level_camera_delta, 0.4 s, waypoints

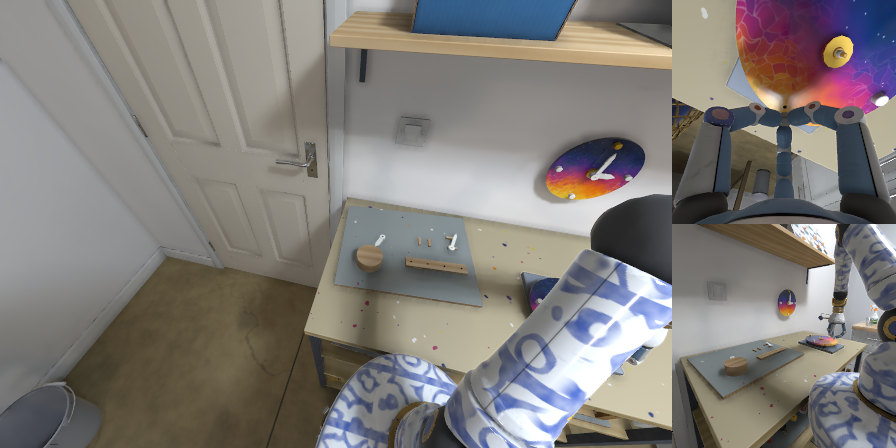R 594 615 194, 0 100 0, 99 0 -16, 9, tips 0 -11 132, 12 6 132, -12 7 132. Base. Camera 685, 0 74 67, 100 0 0

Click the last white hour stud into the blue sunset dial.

R500506501501501499491t500512491i483490485m517490485 B500500501
